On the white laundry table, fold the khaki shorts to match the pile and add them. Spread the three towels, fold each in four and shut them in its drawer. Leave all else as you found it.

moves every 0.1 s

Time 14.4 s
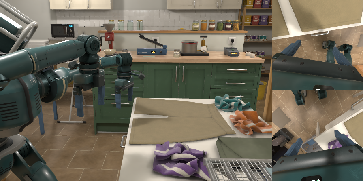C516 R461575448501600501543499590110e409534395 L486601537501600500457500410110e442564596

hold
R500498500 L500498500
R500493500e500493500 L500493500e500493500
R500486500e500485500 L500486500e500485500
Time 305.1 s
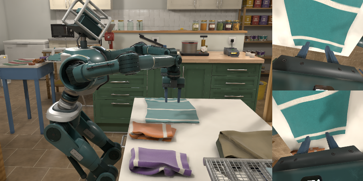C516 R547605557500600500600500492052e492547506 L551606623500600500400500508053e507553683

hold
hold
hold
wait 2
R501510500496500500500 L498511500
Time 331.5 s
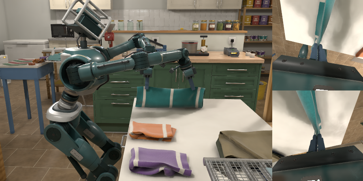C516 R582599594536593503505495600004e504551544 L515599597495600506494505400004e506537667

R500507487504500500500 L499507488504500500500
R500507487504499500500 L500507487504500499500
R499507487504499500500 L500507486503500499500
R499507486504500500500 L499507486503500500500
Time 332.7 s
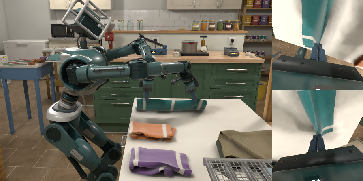C516 R581611575537591517506480598004e501557521 L514611579496598521495521402004e506544641

R499514488503500500500 L500514488502500500500
R500514488503500500500 L499514487503500500500
R499513487503500500500 L499514487503500500500
R499513487503499500500 L499513488503500499500e494507480
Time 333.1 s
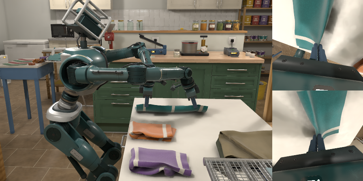C516 R581617571537591520506476597004e500561516 L514617574496597524495524403004e505549632

R500511488503500500500 L499512488503500499500e493506480
R499511489504500500500 L499510488503500500500
R499511488504500500500 L500510489503500500500
R499510489504500500500 L500510489503500499500
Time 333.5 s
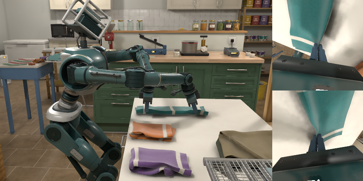C516 R581623564537589525505471596004e498564511 L513623568496596529495529404004e502552624

R500506494 L500506493502500499500
L500502498501500500500
R500500500
hold
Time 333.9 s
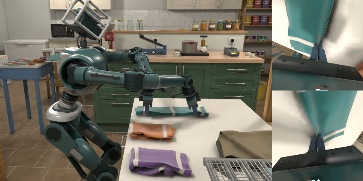C516 R581624563537589527505469595004e497566510 L513624566496595531495531405004e500554621

R500500499499500500510 L499500500500500500510
R500500499498500500505 L500500500499500500505
R500500499498500500507 L500500499498500500510
R500500499498500500500 L500499498497500500500
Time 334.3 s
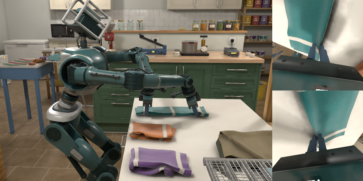C516 R581624562537589525505471596009e497565510 L513624566496596529495529404014e501554622

R500499499497500500515 L500499498497500500510
R500498499497500500500 L500499499497500500500
R500498499497500500505 L500498499497500500507
R500497498496500500500 L500496498496500501500
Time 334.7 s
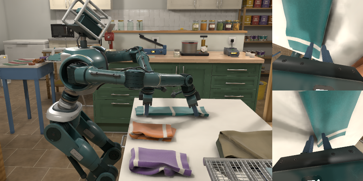C516 R581624562537590521506475597029e498564511 L513624565497597525495525403029e502553624

R500494497495500500504 L500494497496500501504
R500491498495500500500 L500491498496500500500
R500487498496500500503 L500488498495500500503
R500483499495500501500 L500483499494500500500
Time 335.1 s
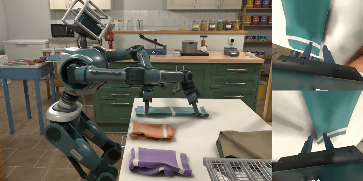C516 R581620561537592515505482598036e498561512 L513620564496598518494518402036e503551627

R500479501494500501500 L500480501494500500500
R500479503493500500500 L500479502494500501500
R500481502494501500504 L500481503494501501504
R499487501499506503500 L501488505494506500500
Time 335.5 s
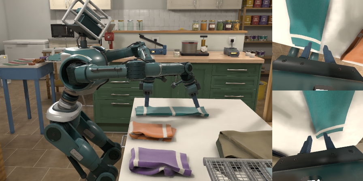C516 R581611562536593506506491599040e499555516 L513611565496600509494508401040e505547634

R498493501504510504500 L502493507495511499500
R497496500506512505500 L504495509496514499500
R496495499507513505503 L505495509496514499503
R495496499507514505500 L506496511496514499500
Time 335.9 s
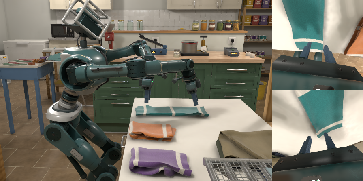C516 R580608562531595507522486597043e499554517 L515608568498600503477502403043e507546642

R494497499507513504500 L507497513496514499500
R492497499507513504500 L508497514496514499500
R491496499507513505500 L509497513496514499500
R491497499507513505500 L509497514496514499500
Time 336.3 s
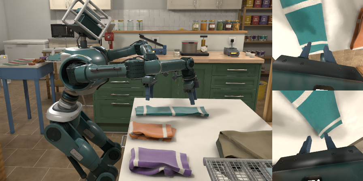C516 R576606561526596512544477587043e498554515 L518607575500600496454496411043e509546651

R491498499507513505504 L510498515496514499504
R491498499507513505500 L510498514496514499500
R490498499507513505500 L510498512496514499500e500500519
R490499499507513505500 L511499512496514499500e500501517
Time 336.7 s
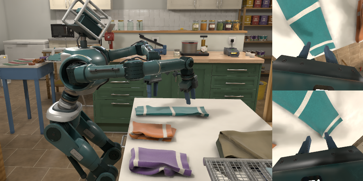C516 R572606561522596518563472573047e497554511 L523606581500599489436492424047e510548661

R490499500507513505500 L511499512496514498500
R490499501507513505500 L511499510496514498500
R490500501506512505504e495498492 L511500508496514499504
R489500501506512506500e497498494 L511500506497514498500
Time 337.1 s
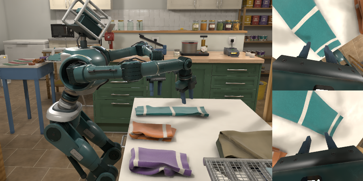C516 R567605561519595524578471556050e494554507 L528605585499599483421489440048e510550668

R488500502505513507500e497499495 L512500506497514497505
R487501503505513508500e497501495 L512500505497514497500
R487501503505513508500e497499495 L513501506497514497500
R487501504505513508500e497500495 L514501505497514496500
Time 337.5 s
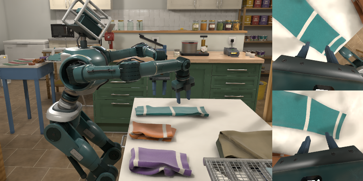C516 R562605562513595528589476539051e493554504 L533605588500598479410490457053e510553671

R486501506505513508504 L515501504497514496500
R485503506505513509500 L516502504497514497500
R485502506505513508500 L516502503496515497503
R484502507505512508500 L516503503496515496500
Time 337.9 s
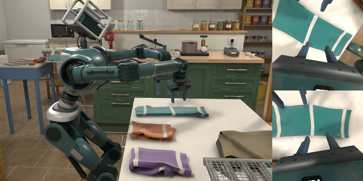C516 R555606565507594534598487516055e491555502 L540606590499596474402494481055e510557673

R483502507505512508500 L517503503497514496500
R483503507505513508500 L518503502497514496500
R485503507505512508503 L516503501497514497500
R491502504503507505500 L510502500498508498500
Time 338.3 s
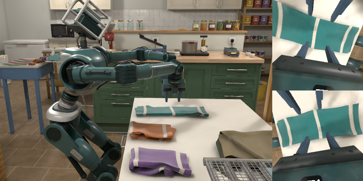C516 R549607568503592539600497498056e489556498 L547607591499595470400499501056e511560672

R497501502
hold
hold
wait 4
L500499500
